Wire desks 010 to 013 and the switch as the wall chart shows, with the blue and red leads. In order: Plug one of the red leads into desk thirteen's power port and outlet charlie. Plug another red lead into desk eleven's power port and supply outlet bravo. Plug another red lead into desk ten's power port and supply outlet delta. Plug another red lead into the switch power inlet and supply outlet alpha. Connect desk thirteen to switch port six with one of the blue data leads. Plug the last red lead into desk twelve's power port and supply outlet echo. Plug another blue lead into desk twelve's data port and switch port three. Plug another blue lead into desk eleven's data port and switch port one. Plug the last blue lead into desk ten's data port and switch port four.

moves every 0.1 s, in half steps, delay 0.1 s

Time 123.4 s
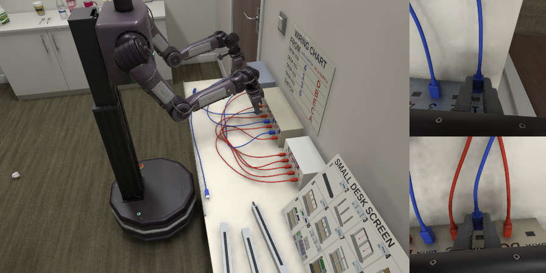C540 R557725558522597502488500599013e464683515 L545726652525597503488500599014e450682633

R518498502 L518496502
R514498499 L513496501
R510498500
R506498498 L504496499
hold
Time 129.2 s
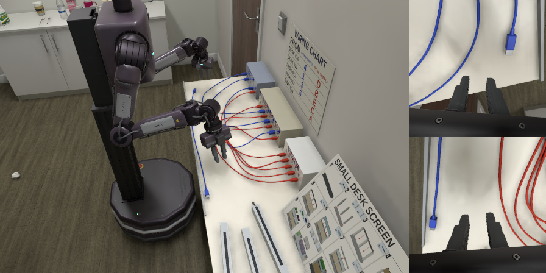C540 R503715464515596476590496543024e409688485 L489715630506597525403500523025e405692611

R449510413500532503500 L448512479500466500500
R450518418502532506500 L450520482500470500500
R456524426502530506500 L454526484498472501500
R468526446501520504500 L467528489498480501500
R479526468500512503500 L480526492500488500500
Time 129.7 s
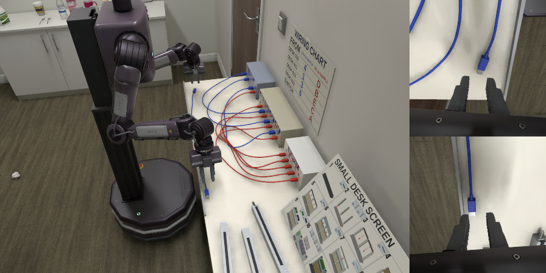C540 R491721442505597475599500517024e408689489 L477721625498597526400500495025e394690615

R491518487 L489520498500494500500
R496510498 L496512501
hold
hold
hold
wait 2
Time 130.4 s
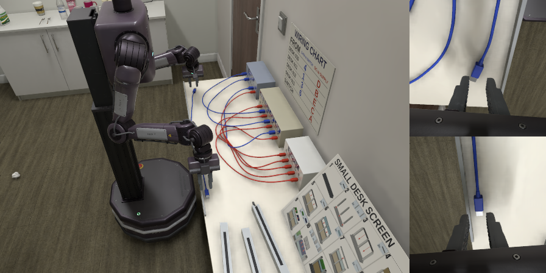C540 R489724441503597474599500514024e408689490 L476724624498597526400500493025e392690617

R500498503 L500500503
R498498504
hold
L497500502
hold
R500498503 L498500501
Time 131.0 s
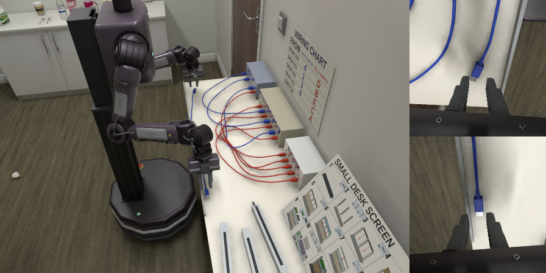C540 R489724441503597474599500514024e408689490 L475724625498597526400500493025e392690617

R501498512 L498500501500508500500
R502498523500502500500 L500500503500516500500
R501500536 L498502504499524498500
R503504545500502500500 L498506504499532498500e487496499
R503516538 L498516504500528500500
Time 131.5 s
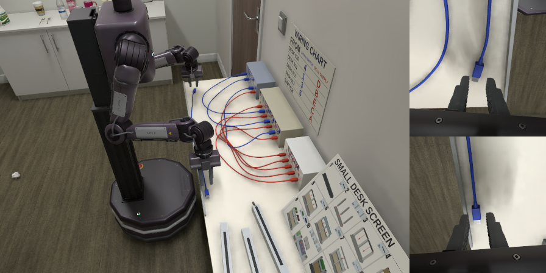C540 R490725448503597474599500513024e405687487 L476725625503597526401500511025e390689617

R500528524 L500528503500518500500
R498534511 L498534501500510500500
R498534504 L498536501
R501526502 L498526501
R507514500 L498514501
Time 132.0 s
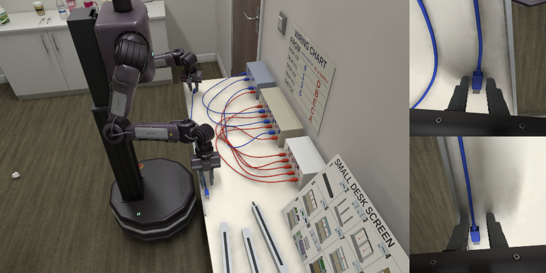C540 R491733451503597474599501513024e404687489 L476733626505597525402500520025e389688625

R512504499
R510500497
R499498491
R488498484499502498500
R490500480
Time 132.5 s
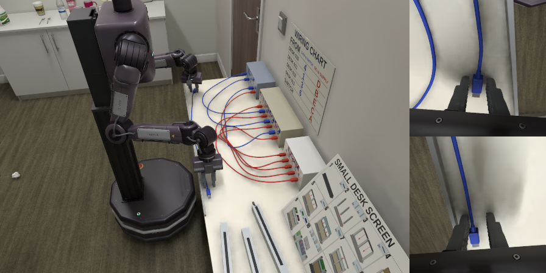C540 R492734449503597474599500512024e406688490 L476734626505597525402500520025e389688625

R496498478
R501498474
R503500473
R502500479
R499498486500500500475 L498500501500500500475
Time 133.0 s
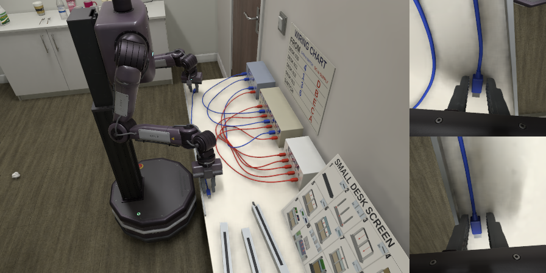C540 R492734443503597474599500512024e409689492 L476734626505597525402500520025e389688625

R498498494
hold
hold
hold
hold
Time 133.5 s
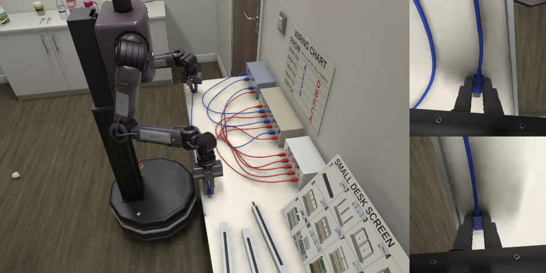C540 R492734442503597474599500512013e410690492 L476734626505597525402500520014e389688625

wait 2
R498490501 L499490498
R498478504 L499478498
R500458510500498500500 L500458497500502500500
R505438521500494500500 L506440495500504500500
R514432544499486498500 L518434494500510500500e531512443
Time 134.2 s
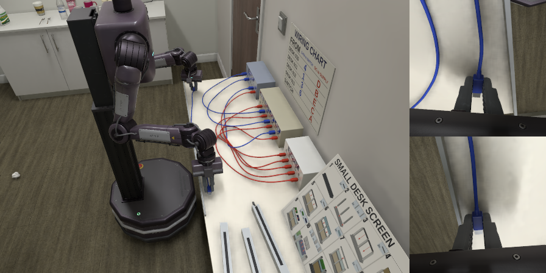C540 R493727444503597474599500513013e408689488 L476727625505597525402500521014e390689618

R524438567499480498500e498494477 L531438495500516500500e544512448
R533458583499474498500e504496482 L540456498500520500500e549512469
R539476591500470497500e510498483 L546478502502522499500e547510486
R539488595502470499500 L545492504502524499500e544508496
R538496593503470500500 L545496504500524500500
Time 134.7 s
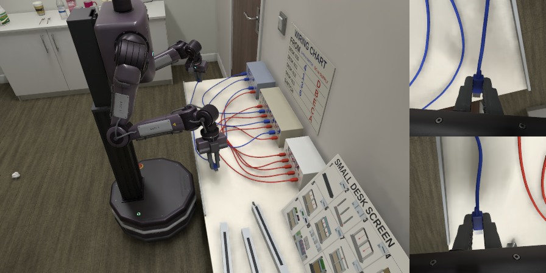C540 R501715464511596475594499535013e410687481 L487715624510597524407500538014e402692610

R539500591502468499500 L547498503499524498500
R540500592502468499500 L547500503499524498500
R538498593502470499500 L545500504500524497500
R540498592500470500500 L545498504500526497500
R540498592502468499500 L544498506501526494500
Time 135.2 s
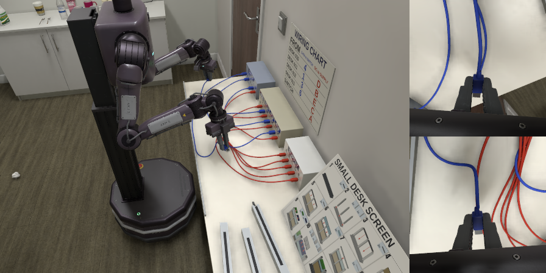C540 R512715490517596479579499561013e421688479 L500715625516596521419500559014e413693610

R539498591502468499500 L544498503500524493500
R538498593500470497500 L545498504501524494500
R538498593500470497500 L545498504501524494500
R540498592503468498500 L547498503503524493500
R539498591503468498500 L546498502501524494500
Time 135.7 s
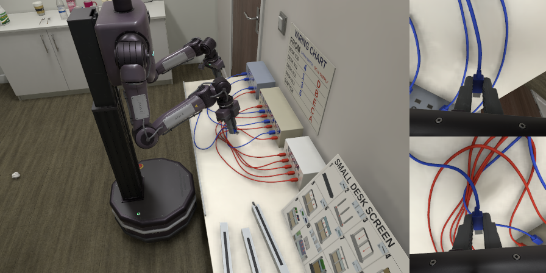C540 R524715516524596485557498582013e435690486 L513715626525595517435504576014e421693614

R537498592500470497500 L544498503500524497500
R539498591499470498500 L544498503502524499500
R540498592500468500500 L545498504503524500500
R540498592501468502500 L545498504503524500500
R537498592501470502500 L546498502501524502500
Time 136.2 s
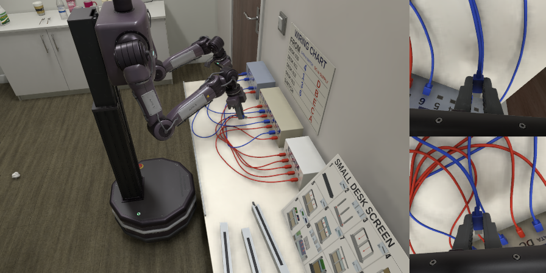C540 R535715541527596493530498595013e450690499 L527716627529595512455503589014e432691615

R537498589498470501500 L544498503502524503500
R539502591498468501500 L544502503502524506500
R537510589500470503500 L544510503502524506500
R535520586500472503500 L543520501501524504500
R532528578500474500500 L538528502499522506500
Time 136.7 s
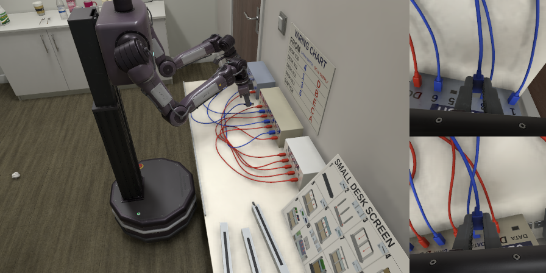C540 R546717567525597499501500600013e463684516 L540718628527596506477500597014e445686619

R524532557502480499500 L527532500500516503500e531482539
R512532531502488499500 L514530499500508500500e515488541
R503522510502494499500 L504520499
R498510501 L499508498
L498502497
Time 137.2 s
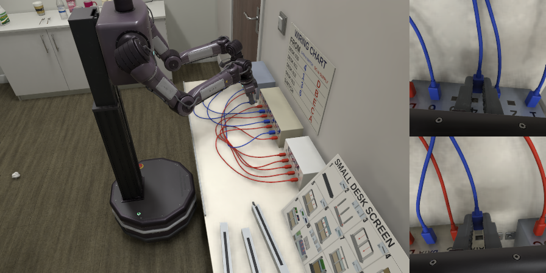C540 R551725578526597503487500599013e466681521 L546725628525597503487500599014e449684626

hold
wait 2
R499498498
hold
L496496495
hold
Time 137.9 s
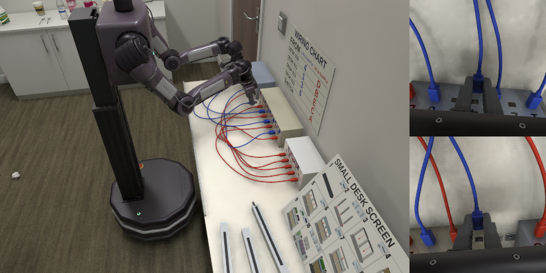C540 R551725578526597503488500599013e466681521 L545726628525597503487500599014e449684626

hold
hold
R503498498500500503500 L502498499500502500500
R506498498500500507500 L506498498501502502500
R512498499 L514496499
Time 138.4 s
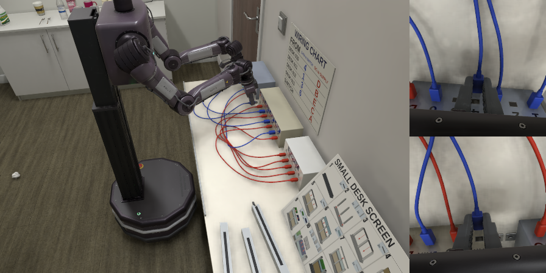C540 R552725578523597503487500599013e467680522 L546726628525597503488500599014e450683626

R517500500 L518496502
R521498502500500500500 L520498500
R518496502 L518498502
R514496499 L513496501
R512500499 L509496499
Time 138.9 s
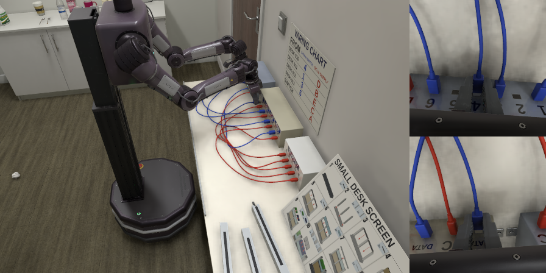C540 R557725579522598503488500599013e471677525 L551726629524597503488499599014e454680628

R507500500
hold
hold
R510500500 L507496500
R513500501500500497500 L512496499
R520500500501500494500 L520496500499500496500
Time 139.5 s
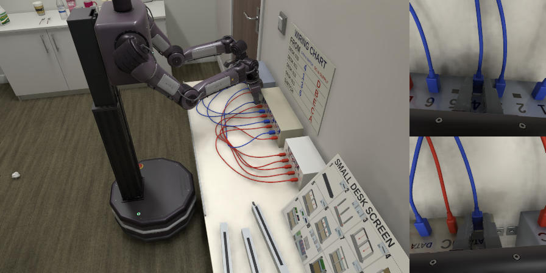C540 R557725579521598503488500599013e472676525 L551726629524597503488499599014e455680629

R527498503501500492500 L526496501499500491500
R527498503501500492500 L524496502500500490500
R524498502501500492500 L523496501500498490500
hold
hold
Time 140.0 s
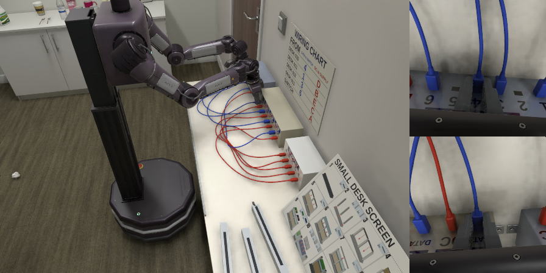C540 R559725579523597502487501599013e473675526 L552726629526597503489500599014e455679630

hold
R516498501 L514496499499498496500
R508498501503502498500 L507496500500498497500
R502498499501502502500 L502496499499498498500
R496498498501500502500 L496496498498500501500
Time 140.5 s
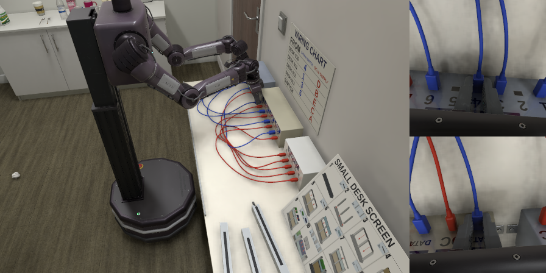C540 R559725579523597503487500599013e472675525 L552726629525597503488500599014e455680629

R496498498 L496496498
hold
hold
R499498498
R502498499500500500511 L500496497500500500511
hold
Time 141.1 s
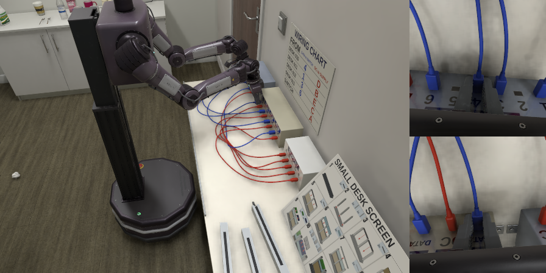C540 R559725579522597503487500599013e472676525 L552726629525597503488500599014e455680629

hold
hold
hold
hold
R496498498
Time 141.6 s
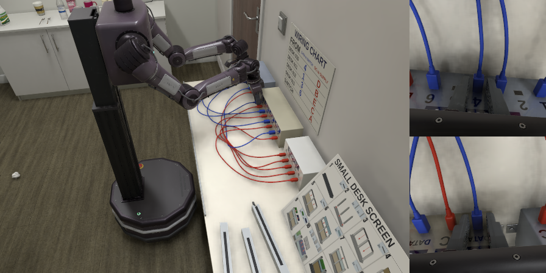C540 R559725579522597503487500599024e472676525 L552726629524597503488500599025e455680629

R493490497 L493488497
R489478495 L490476497
R481456494 L482454496
R475438489 L473438493500500497500
R472436471501502494500 L462438485503500490500
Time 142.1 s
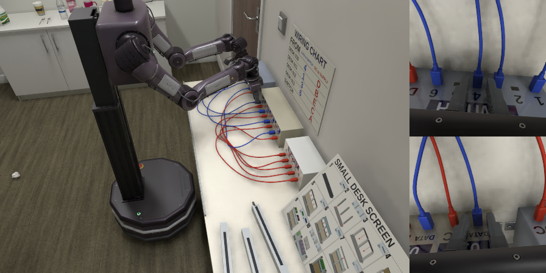C540 R556718579523597503487500599024e470678524 L550718628525597503488500599025e454681621

R471448450501506492500 L453446480503498483500
R472462424502506486500 L447460474504498475500
R473474408503508483500 L443472469505500466500
R475482407501508484500 L443478469505500466500
R478482412499508486500 L446480470504500468500
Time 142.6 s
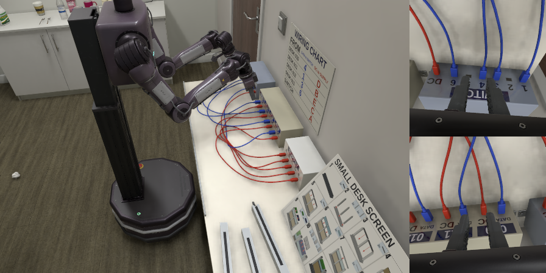C540 R549707563533594504492499600024e461685512 L538707623544590506487499599025e438689617

R477482410499508486500 L453484470503502470500
R475482404501508487500 L457488472503502473500
R474480400498508487500 L465494479500502480500
R473480398498508484500 L480498490
R476480402501508484500 L495500496
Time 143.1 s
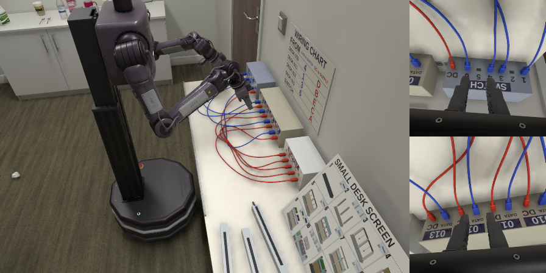C540 R542701534547588500500500600024e441691494 L525703615566575508488499599025e418680658

R479482409499508486500 L499500498
R482486431497506490500
R487492462498504494500
R494496485
L498500501
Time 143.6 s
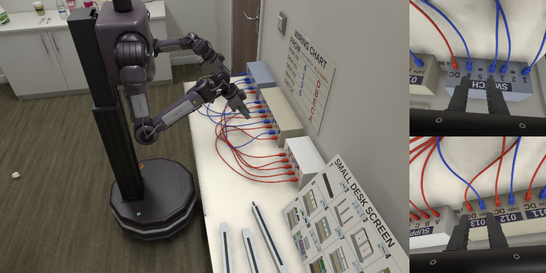C540 R537698516556583497505500600024e430692490 L525703615566575508488500599025e418680658

hold
hold
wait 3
R499500498
L498500501
hold
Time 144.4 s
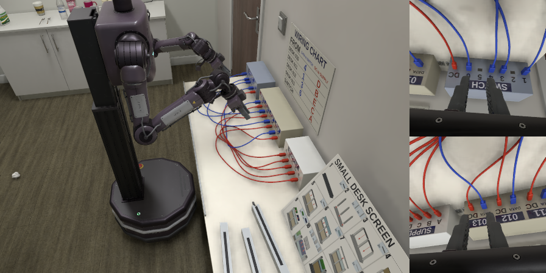C540 R538698515555583497505500600024e430692490 L525703615566575508488500599025e418680658

hold
L499498498
hold
hold
hold
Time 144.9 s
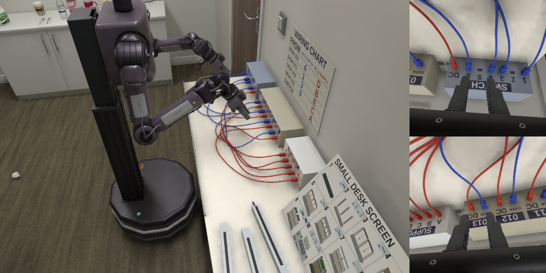C540 R538698515555583497505500600024e430692490 L525703615566575508488500599025e418680658

hold
hold
hold
hold
hold
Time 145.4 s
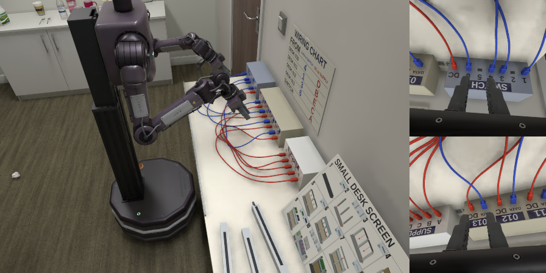C540 R538698515555583497505500600024e430692490 L525703615566575508488500599025e418680658

done
